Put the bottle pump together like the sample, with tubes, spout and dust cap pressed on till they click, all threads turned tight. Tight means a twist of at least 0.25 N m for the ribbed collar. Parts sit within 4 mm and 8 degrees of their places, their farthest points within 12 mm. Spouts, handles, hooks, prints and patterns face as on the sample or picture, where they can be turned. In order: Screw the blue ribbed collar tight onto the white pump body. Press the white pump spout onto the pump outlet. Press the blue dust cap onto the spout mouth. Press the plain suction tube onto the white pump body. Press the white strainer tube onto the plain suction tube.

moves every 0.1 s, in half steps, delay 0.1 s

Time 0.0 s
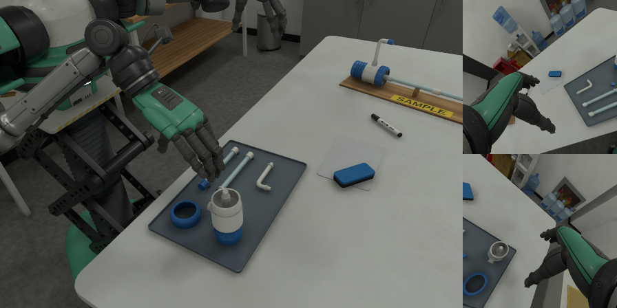C539 R478597370499600501587501451096t515488623i521606624m504606625r487607622l472604602e385588357 L512579470500600500412500548096t515512623i521394624m504394625r487393622l472396602e482578553

hold
B501495499
B503482498
B505465495
B507452494
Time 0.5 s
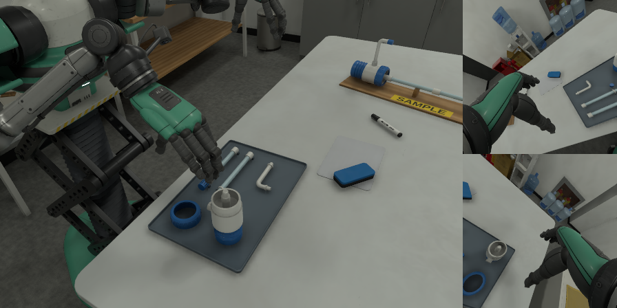C539 R477597367499600500587501451096t515488623i521606624m504606625r487607622l472604602e384588355 L511579467500600499413501549096t515512623i521394624m504394625r487393622l472396602e482578551

B508448493
B508453494
B505466495
R505496513 B502483497
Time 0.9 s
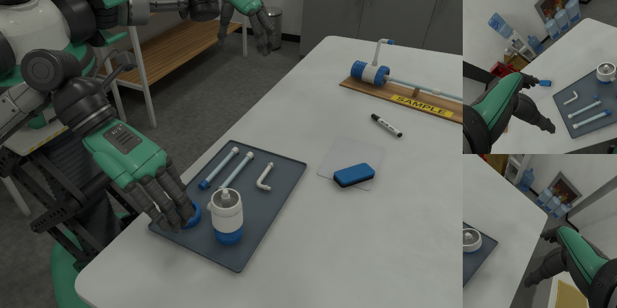C539 R467598343500600501586501449096t515488623i521606624m504606625r487607622l472604602e375588336 L502579442501600500414500550096t515512623i521394624m504394625r487393622l472396602e476578530

hold
L503500514
hold
hold
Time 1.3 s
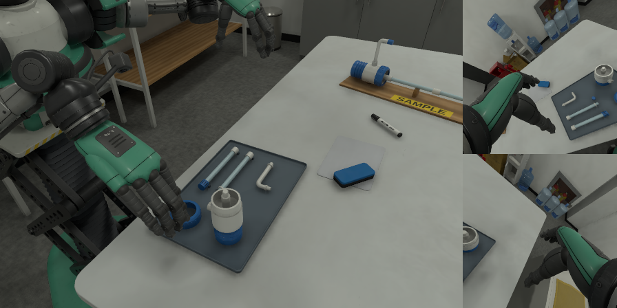C539 R466597344499600500586501449096t515488623i521606624m504606625r487607622l472604602e372588333 L502579443500600499414501551096t515512623i521394624m504394625r487393622l472396602e475578526

hold
hold
hold
hold
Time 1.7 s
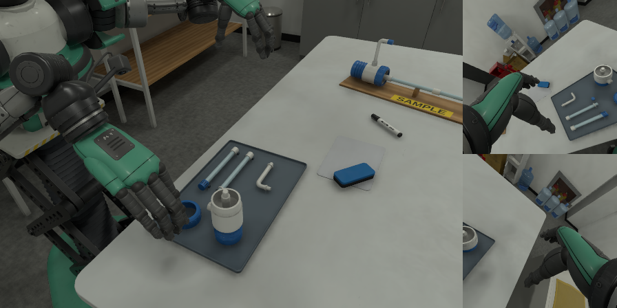C539 R466598342500600501586501449096t515488623i521606624m504606625r487607622l472604602e372588332 L502579441500600500414500551096t515512623i521394624m504394625r487393622l472396602e475578526

hold
hold
hold
Li501500500r500507501l500501500
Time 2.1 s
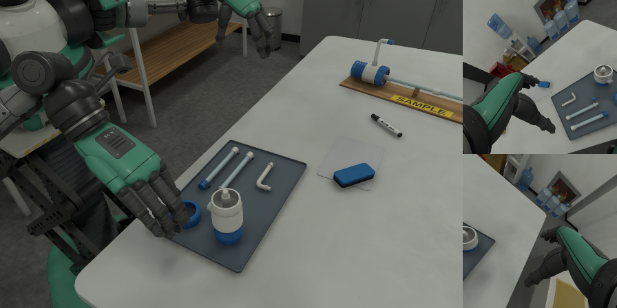C539 R466598343499600501586501449096t515488623i521606624m504606625r487607622l472604602e372588333 L502579442500600500414500551096t515512623i521394624m504394625r487393622l472396602e475578526

Li502500500m501500500r500533498l502518507
Lm502500500r502561474l505549500
Li502500500r502553453l507561474
Lr504527453l505541452
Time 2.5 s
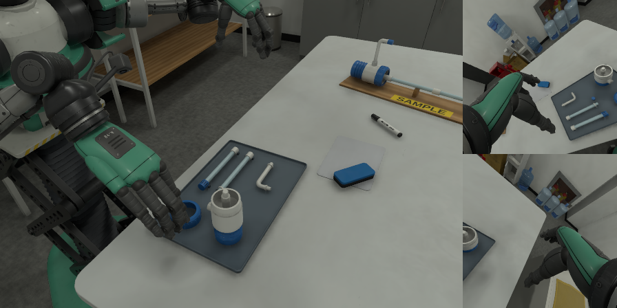C539 R466597343499600501586501449096t515488623i521606624m504606625r487607622l472604602e372588332 L502579442500600500414500551096t515512623i523395624m505394625r487447606l474435607e475578526

Ll503514463
Lr500501492l500500483
Lr500500498
R502500502502500500500t500504501i500496501m500495500r500495500l500497502 Lt500495501i500507501m500505500r500500496l500499497
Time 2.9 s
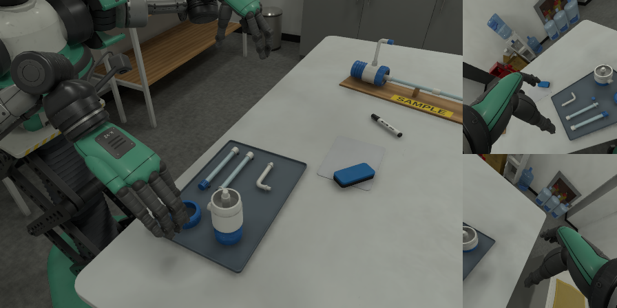C539 R466597343499600501586501449096t515488623i521606624m504606625r487607622l472604602e372588333 L502579442500600500414500551096t515512623i524395624m506394625r490460570l478462562e475578526

R507502503505500497500t500512503i500494502m500497501
R521508512516500489500t500501500i500497501m500499500r500499500l500499500 Lt500496501m500505500
R542518526536500476500t500499500m500498500r500499500l500499500 Lt500495501i500501500m500502500
R561522541559502468500 Lt500485502i499506501m500506500r500499498l501500498
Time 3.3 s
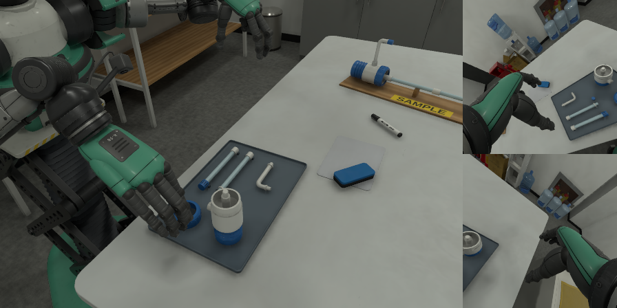C539 R471599346507599513586500449095t515492624i521601626m504603626r488603622l472600605e372591333 L502579442500600500414500551091t515506624i524402625m506400625r490460566l478461560e475578526

R572520553582508461500r500499500 Lt500497500i500501500m500502500r500499500l501500500
R571508557598514462500e503576536 Lt500503499i500498500r500500501
R560494555609520466500e505582544
R548480545615524475500e506576548
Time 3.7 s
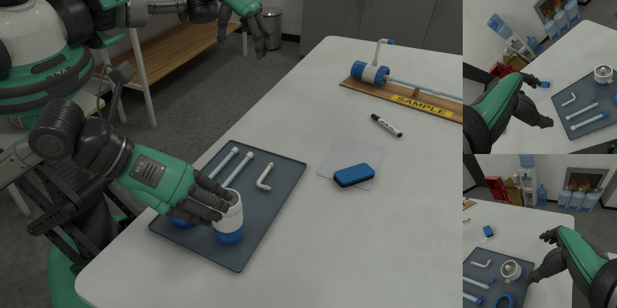C539 R485600359532568566583514446094t515492624i521601626m504601626r488602622l473598606e373605340 L502579442500600500414500551087t515504624i524402626m506402625r490460566l479461560e475578526

R537470533617522483500e506568550
R529462523616520491500e509562553
R521460512618516497500e511556555
R515458503619510503500e513550556
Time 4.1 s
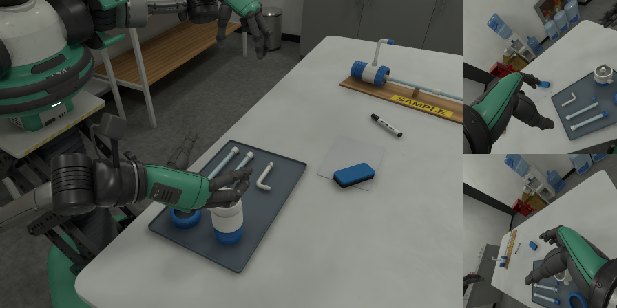C539 R492592365546507588578544456094t515492624i521601626m504601626r488602622l473598606e375614347 L502579442500600500414500551088t515504624i524401626m506402625r490460566l479461560e475578526

R509456494618502507500e515544556
R505456487618496509500e519538555
R502456481618490511500e519532555
R499460476617484511500
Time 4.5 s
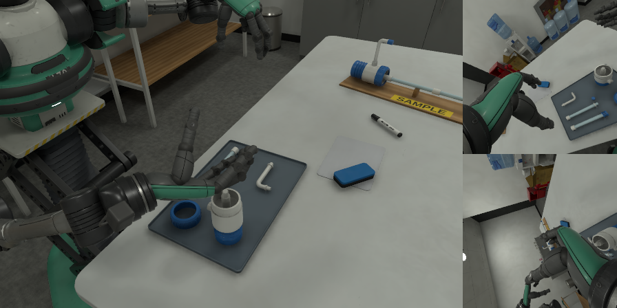C539 R494580362549443565574567503094t515492624i521601626m504601626r488602622l473598606e378623358 L502579442500600500414500551088t515504624i524401626m506402625r490460566l479461560e475578526

R496462472614476510500e512520540
R494466469614470508500e505514525
R493468467611464506500e500508512
R493472465609458505500e497502505 L497504496500498500500
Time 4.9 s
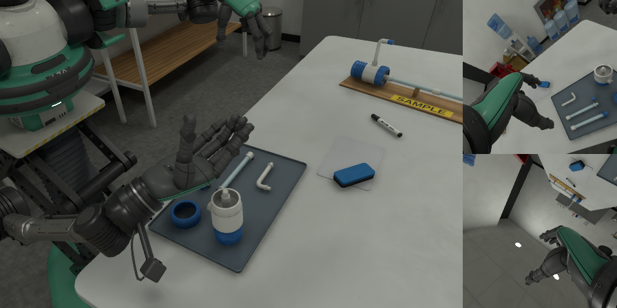C539 R493571353548413506561538570094t515492624i521601626m504601626r488602622l473598606e380628367 L502579442500600500414500551088t515504624i524401626m506402625r490460566l479461560e475578526

R491474465608452501500e498500502 L490516490500496500500
R491478463605448495500e500500502 L479536478500490500500
R491480463602444492500e505500503 L465562460500484500500
R492482461600440488500e509500506 L456584446502476500500
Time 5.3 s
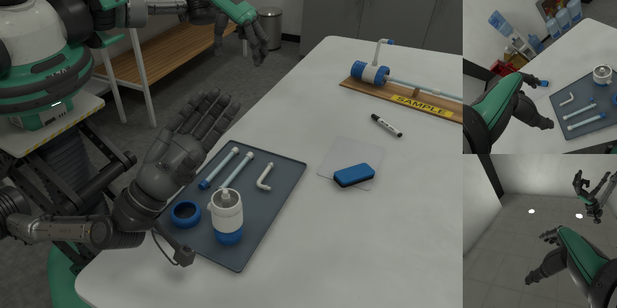C539 R492567345552422466535483592094t515492624i521601626m504601626r488602622l473598606e380628367 L499584439500600499411500546088t515504624i524401626m506402625r490460566l479461560e475579525

R494486460599436484500e518504521 L449598437502472500500
R496490458598436478500e525506534 L444604434500470500500e511536434
R496492460595434475500e529506541 L441606432500470500500e511528431
R500496459592432471500 L442606434500470500500e511516424
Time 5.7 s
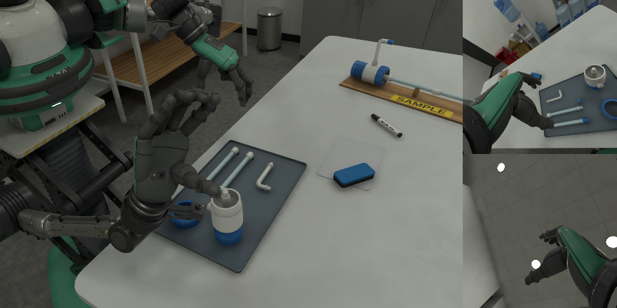C539 R491566335568450446486419557094t515492624i521601626m504601626r488602622l473598606e384629372 L487606424500600500403500526088t515504624i524401626m506402625r490460566l479461560e478587511

R504502460590432470500 L441608432500470502500e510508418
R513510461590432470500 L443606432500472502500e507498413
R520516465590430470500 L446606433500474500500e496512409
R529524470590428472500e518494519 L444606436500480500500e484536411
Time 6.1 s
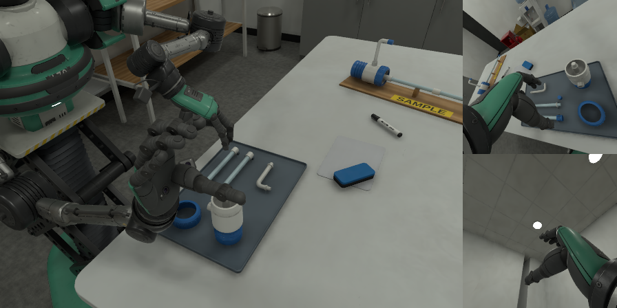C539 R494568328582465455458409496094t515492624i521601626m504601626r488602622l473598606e389628378 L477625412500600500400500509088t515504624i524401626m506402625r490460566l479461560e479588498

R540530478589426476500e514494507 L445602438500488500500e476550419
R555540489586422483500e510494498 L452588444e472546434
R569548507582418492500e510494498 L465566458498498500500e476534454
R575560528573412506500 L476540474
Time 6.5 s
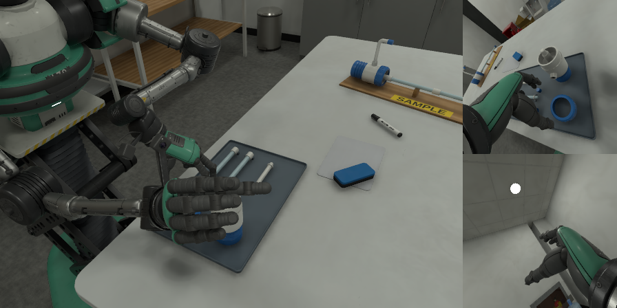C539 R503575326594470484468441426094t515492624i521601626m504601626r488602622l473598606e392627380 L467644400500600501400500501088t515504624i524401626m506402625r490460566l479461560e475596481

R573572557560406523500 L487520488
R557576568541410533500
R527570564521428533500
R502566551504444532500e450474404
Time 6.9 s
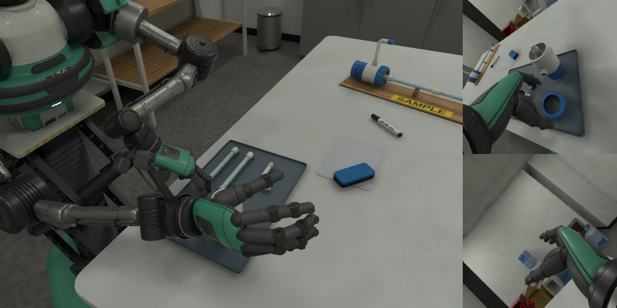C539 R517591340591483538533476409094t515492624i521601626m504601626r488602622l473598606e387625368 L465648398499600500400499501088t515504624i524401626m506402625r490460566l479461560e473599478

R493564546498450531500e465480440
R478570555492444532500e474488464
R448596566482430540500e466490462
R414622568475420546500e456488456
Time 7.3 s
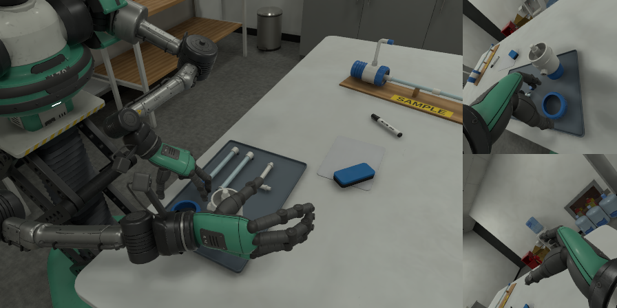C539 R513604351576500565565484425094t515492624i521601626m504601626r488602622l473598606e382622360 L465648398499600500400499501088t515504624i524401626m506402625r490460566l479461560e473599478

R393632558472424542500e458488462
R395630546474436534500e467492476
R416626537480452524500e480502492
R444616534487468515500e493510507
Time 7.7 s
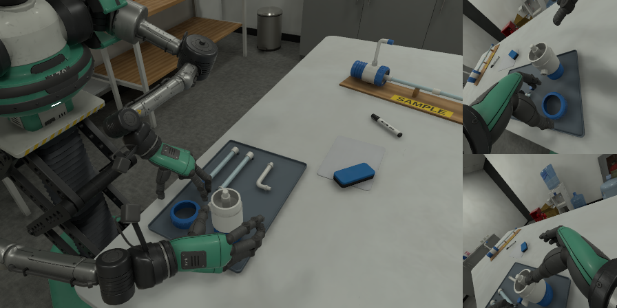C539 R492631363533528590594497466094t515492624i521601626m504601626r488602622l473598606e374621353 L465648398499600500400499501088t515504624i524401626m506402625r490460566l479461560e473599478

R473596530491482508500e504514518
R494566522e510510518
R500536510
hold
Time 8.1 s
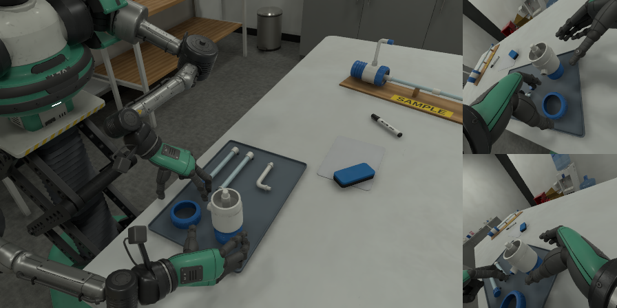C539 R487648368522534592597501477094t515492624i521601626m504601626r488602622l473598606e374623356 L465648398499600500400499501088t515504624i524401626m506402625r490460566l479461560e473599478

hold
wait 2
R500504502
R501510504
hold
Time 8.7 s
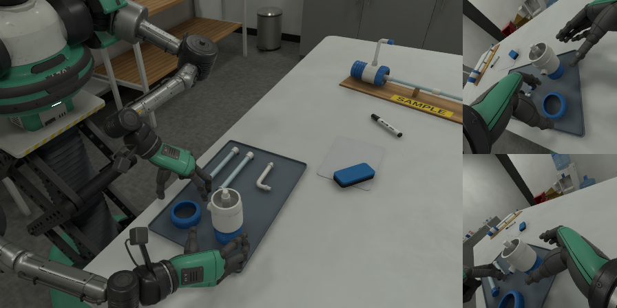C539 R487649369522534591597500477094t515492624i521601626m504601626r488602622l473598606e374623356 L465648398499600500400499501088t515504624i524401626m506402625r490460566l479461560e473599478

hold
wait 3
R501500504 L500506500
R502504510 L500518500
R505510525 L498538502500500498500
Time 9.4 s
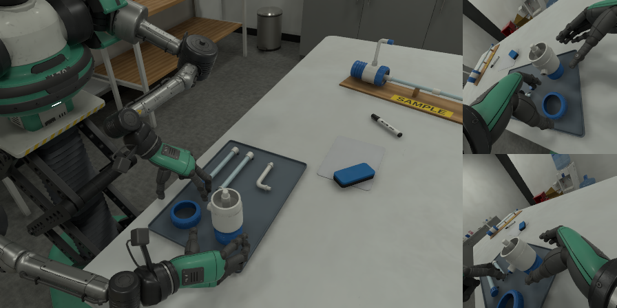C539 R487650369522534591597500477094t515492624i521601626m504601626r488602622l473598606e375624357 L465649398499600500400499501088t515504624i524401626m506402625r490460566l479461560e473600478

R510514541t500502500m500498500r500498500l500496502 L498554502t500497500i500502500m500503500
R513518556t500505500i500499500m500496500r500495500l500494503 L498554502498500498500t500494500i500504500m500505500
R517522562m500496500 L498544502m500505500
R515524564t500504500m500496500r500495500l500496502 L500532502t500495500i500504500m500505500e498506502
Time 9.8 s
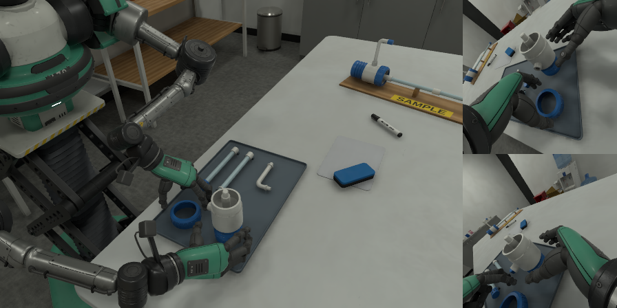C539 R489653376522534591597500477090t515495625i521600626m504599626r488599622l473594607e375625360 L465658398500600499400500501082t515501624i524404626m506405625r490460566l479461560e471603478

R514522558t500505500m500496500r500495500l500496501 L500524500t500495500i500504500m501505500
R511516547t500505500m500495500r500495500l500496501 L502512500t500495500m501505500
R508510531t500505500i500508498m500495500r500495500l500497500 L500504500t500495500i500504500m500505500
R504504518t500504500m500495500r500495500l499500499 Lt499500500m499500500
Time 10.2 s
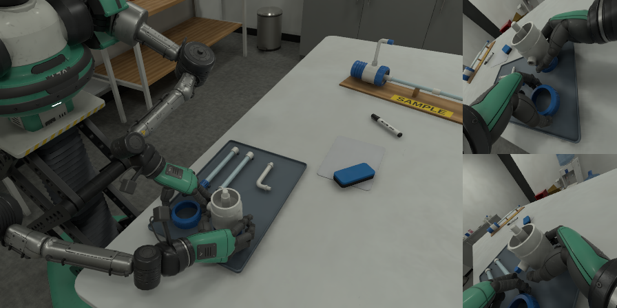C539 R492657388522534591597500477079t515501625i521596627m504594626r488593622l473586610e377628365 L465663398500600499400500501072t515496624i524408626m507410625r490460566l479461560e471604478

R501502506t500504500m500495500r500495500l499502499 Lt500498500i500499500m500501500
Rt500504500m500495500r500495500l499503498 L500500500t501476499i499508501m500510499r500500498l500500498
Rt500499500m500495500r500495500l499503498 Lt503455491i499520499m500521496r500500497l500500497
Rm500495500r500495500l499505498 Lt505443482i498530497m499529493r500500497
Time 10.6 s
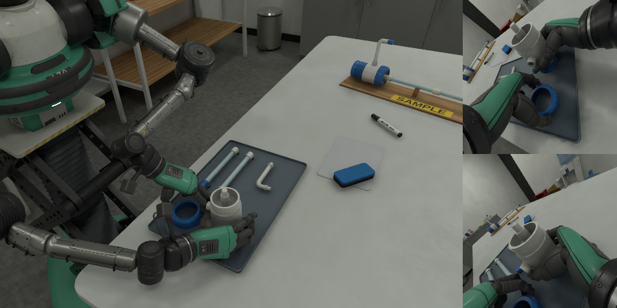C539 R493658390522534591597500477074t515506624i521603625m504586626r488586622l474583611e377629366 L465663398500600499400500501068t515493624i524409626m506411625r490460565l479461559e470604478

Rm500495500r500495500l499508498 Lm499530493r500500497l501500497
Rm500495500r500495500 Lt505445481i497531496m500531492r500500497
Rm500495500r500495500 Lr500500497l501499498
Rm500494500r499500500 Lr500500497l500500498
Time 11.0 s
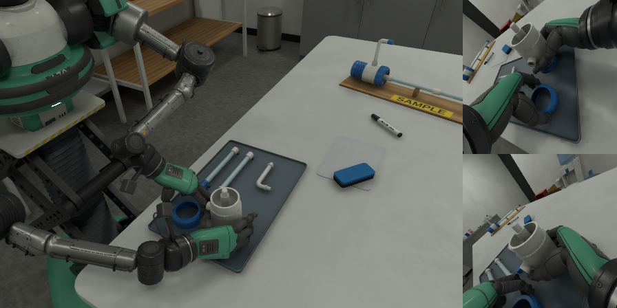C539 R493658390522534591597500477074t515503624i521603625m504581626r488581622l473589609e377629366 L465663398500600499400500501066t515492625i524410626m505411625r490460562l479461556e471604478

Rm500495500r500501500
Rm500494500 Lr500499497l500500498
Rt500511500i500495501m500497499r500504500
Rt502534496i500483503m500492497l500499500
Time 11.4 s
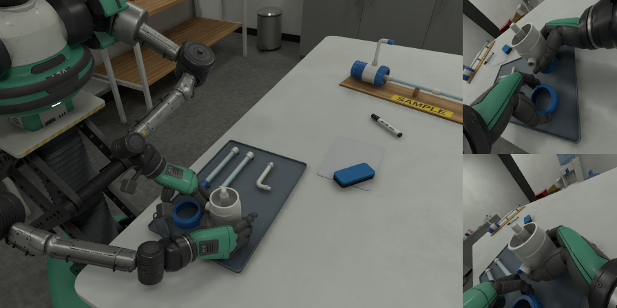C539 R493658390522534591597500477072t515503624i521603625m504575626r488580622l472590609e377629366 L465663398500600499400500501066t515492625i524410626m506411625r490460559l479461553e471604478

Rt504552487i499473503m500487495l500498501 Lt506445481i498531496r499499499l500499499
Rt503548485i499474502m500480493r500499500l500497501
Rt501520496i500491501m500489497r500499500l500499500 L500498500
Rt500495501i500505499m500499500l500501500 L500494500r500499499l500499499
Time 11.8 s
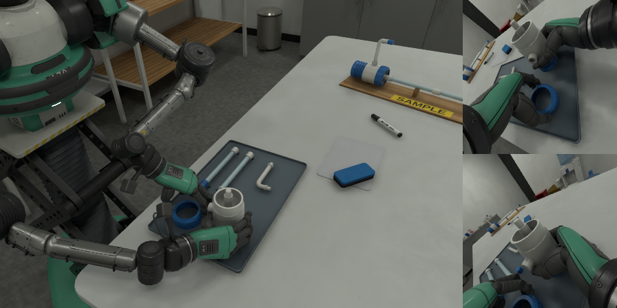C539 R493658390522534591597500477052t515517624i520590628m504578626r487584622l473588610e377629366 L465663398500600499400500501066t515492625i524410626m506411625r490459557l478459552e471604478

R498500500t501495500i500506499m500501500r500501500l500503499 L500486500
Rt501496500m500501500r500502500l500503499 L500474500
R496500501l500501500 L500464500
L500460500
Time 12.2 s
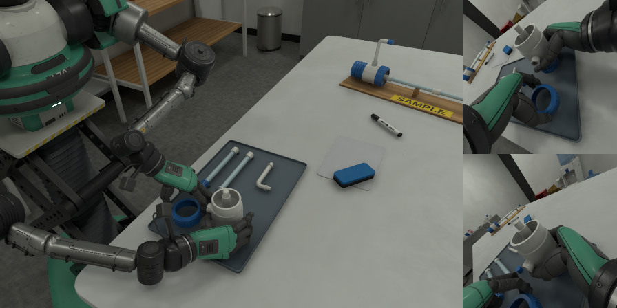C539 R492658390522534591597500477061t516511624i521596627m504579626r487584622l473590609e377629366 L465661398500600499400500501066t515492625i524410626m506411625r490458556l478458551e471603479

Rt499501501i500500499m500494500r500495500l500494501 L500460500
Rl500495501 L500460500
Rt499501500i500499499m500499499r500495500l500496500 L500458500
Rt499500500i500498499r500500499l500497499 L500458500e507480496
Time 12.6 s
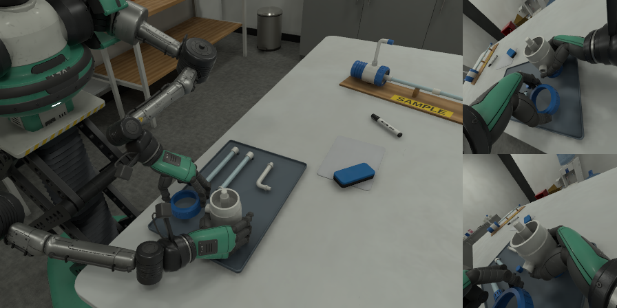C539 R492658390522534591597500477062t515510624i521596626m504577626r487582622l473585610e376629366 L465652398500600499400500501066t515492625i524410626m506411625r490458556l478458551e472601478

Ri500496500l500497500 L500460500e507478496
Ri500495500l500496500 L498462498
Ri500495500l500500501 L500468498
Ri500496500r500500501l500501500 L500480500
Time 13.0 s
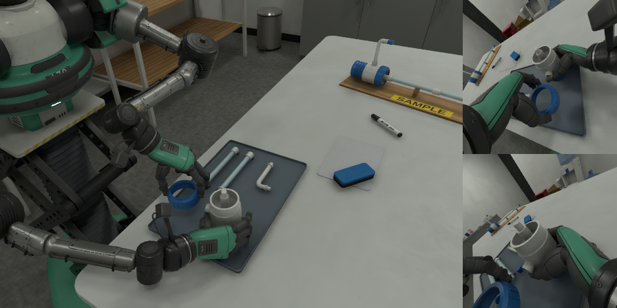C539 R492658390522534591597500477061t515509624i521592625m504578625r487582621l472583609e376629366 L465645398501600499400501501066t515492625i524410626m506411625r490458556l478458551e473597478

Ri500495500 L500490500
Ri501495500l500502500
Ri501495500
Ri500495500l500501500
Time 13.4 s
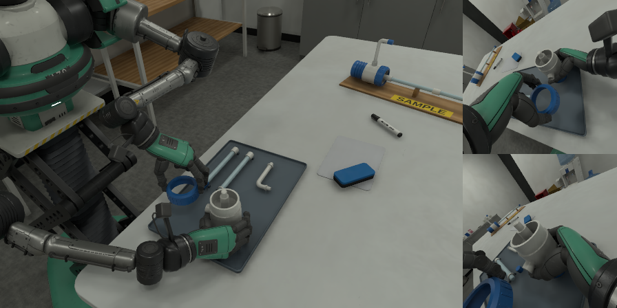C539 R492658390522534591597500477058t515509624i521585625m504578625r487582622l472584609e376629366 L465642398500600499400500501066t515492625i524410626m506411625r490458556l478458551e474597478

Ri500495500l500501500
Ri500495500 L500498500
Ri500495500 L500490500
Rt501510500m500497500r500499500 L500478500
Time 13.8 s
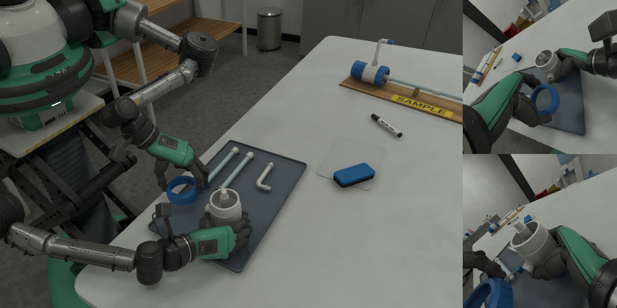C539 R492658390522534591597500477055t515509624i521579625m504578625r487582622l472586610e376629366 L465642398500600499400500501066t515492625i524410626m506411625r490458556l478458551e474597478

Rt502532494i499486497m500492498r500496499 L500450500e517456493
Rt504550484i499476494m500486496r501493499l500498500 L500422500e526418489
R500492500t505551480i499471492m501483495r501491499 L508408498e524400489
R500484500t504547482l500498500 L513412495e517404494
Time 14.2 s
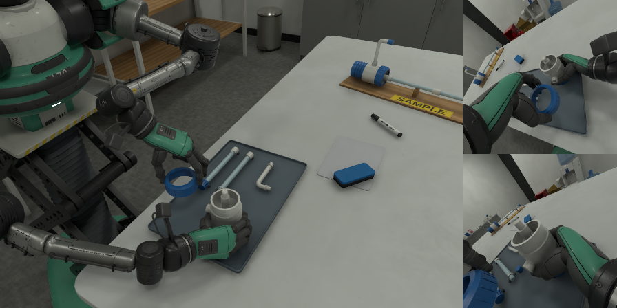C539 R492658390522534591597500477045t516517623i521577624m504577625r487582622l472585610e376629366 L465631398501600498400501501066t515492625i524410626m506411625r490458556l478458551e478584476

R500476502t504546483r500490499l500498500 L521438492500494500500e509426494
R498474502l500498500 L525466491500486500500e502446489
R493476506500502500500l500498500 L527486491502476502500e496462482
R486486511 L529494490502468502500e493466475
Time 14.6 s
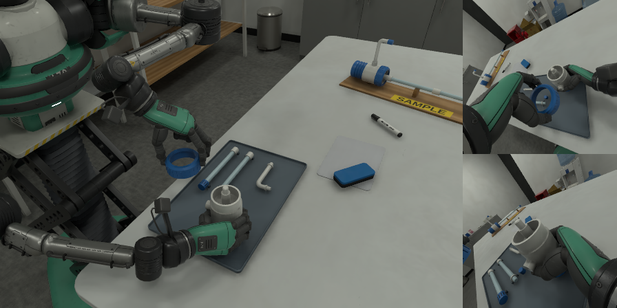C539 R492654390522534591597500477044t516517623i520577624m504575625r487581622l472584609e376628364 L469620397501600499400501497066t515492625i524410626m506411625r490458556l478458551e479573475

R475496519502506500500 L529500490502462502500e489466467
R469498527502508500500m500485495l501497500 L528504488502458500500e487464464
R463498530502508498500 L523514491502458500500e485468464
R464498532500508498500e450506496 L515524495502458500500e482474463
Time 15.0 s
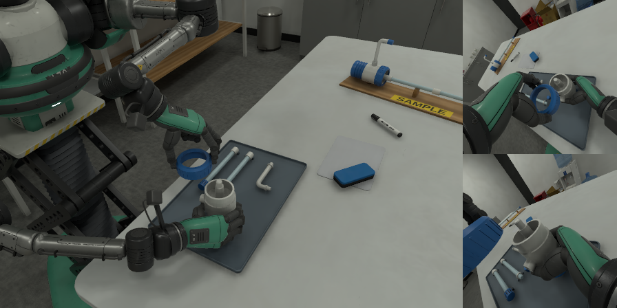C539 R487652394526534591596500472044t516517623i520577624m504575625r487580622l472584609e366631364 L475621394500600501405500468066t515492625i524410626m506411625r490458556l478458551e476565467

R465504529500508498500 L508532498502458500500t507444481i497531496r500499500e481482465
R469510527502506498500 L502536500502462502500e481490465
R479522518502504500500 L500532500500472502500e487500474
R489524508 L500524500500480500500e490500482
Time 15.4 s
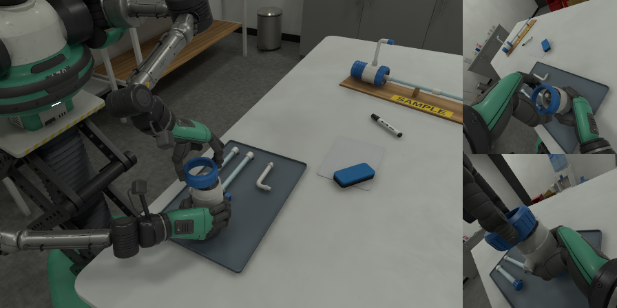C539 R481654400531533589595499467044t516517623i520577624m504575625r487580622l472583609e358632365 L476627394499600502417500444066t517492625i524410626m506412625r490457556l478458551e472562460

R496520503 L500514500
R498514500 L500506500500496500500
R500506500
hold
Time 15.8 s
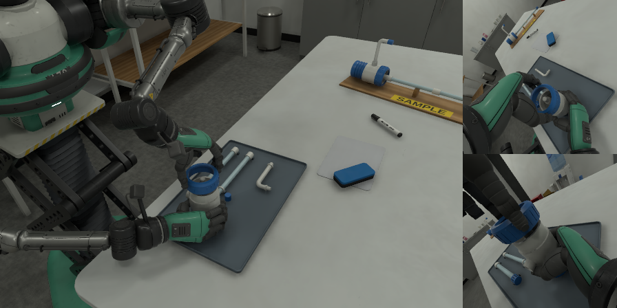C539 R480657400532532589594499467044t516517623i520577624m504575625r487580622l472583609e358633366 L477630394499600502421500438066t517492625i524410626m506412625r490457556l478458551e472562459

hold
Rt502546483r501490498l500497500
Lt504444481
hold
Rl501496501
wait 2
Rl500497500 L500502502498500500500
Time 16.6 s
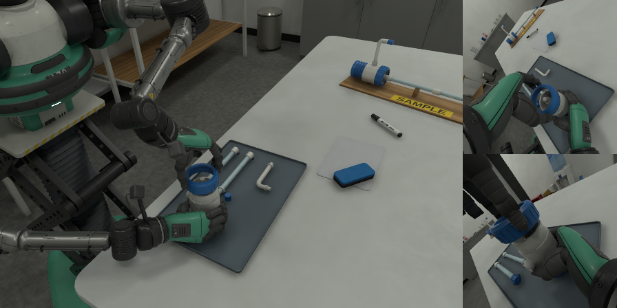C539 R480657400532533589594499467044t516517623i520576624m504575625r487580621l472583609e358633366 L476630394499600502421500438066t517492625i524410626m506412625r490457556l478458551e472563459

L501506504496500501500
L503510504494500501500
L502514502494500501500
L502516502t503444481
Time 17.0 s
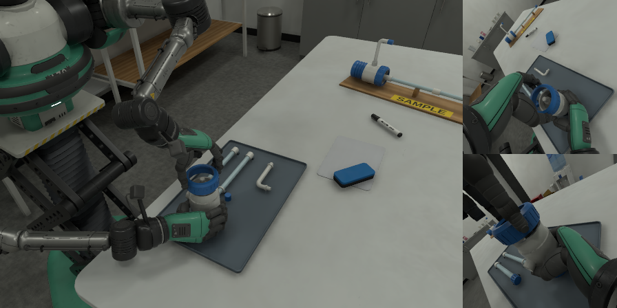C539 R480657400532533589594499467044t516517623i520576624m504575625r487580621l472583609e358633366 L477631394498600499421498438066t517492625i524410626m506412625r490457556l478458551e473563461

L500518500498500500500
L500520500
L498522500
L500516500500502500500
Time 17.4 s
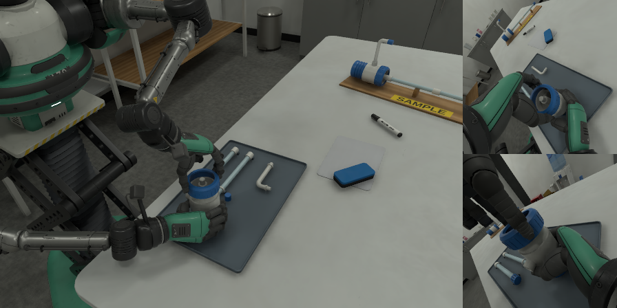C539 R480657400532533589594499467044t515517623i520576624m504575625r487580621l472583609e358633366 L477635394498600497421497438066t515492625i524410626m506412625r490457556l478458551e473566461

L500510500500506500500
L500504502500526498500
L498502502498550498500
L501502504496580501500e523472554
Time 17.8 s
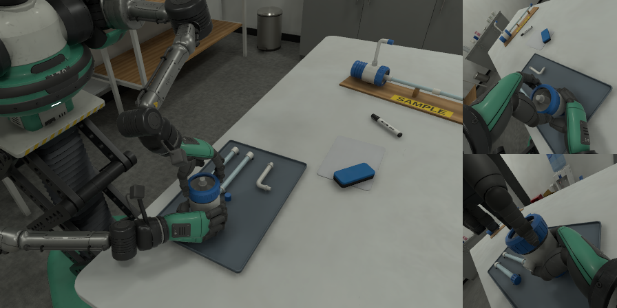C539 R480657400532533589594499467044t515517623i520576624m504575625r487580621l472583609e358633366 L477637394499600498417497444066t515492625i524410626m506412625r490457556l478458551e473566461

L503502504496602503500
Rt501546483i500473494m500485494l501496501 L503502504498616500500e529468592
L503502504496622501500
L502502502496624501500e519482602
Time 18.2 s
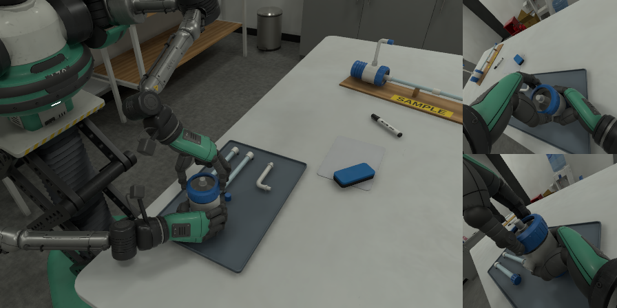C539 R480657400532533589594499467044t515517623i520576624m504575625r487580621l473583609e358633366 L477637394498600498401498515066t515492625i524410626m506412625r490457556l478458551e479559479

Rl500498500 L502502502496622501500
L500500502496610501500
L500502502496600503500e501488555
L502500500498590502500e497476527
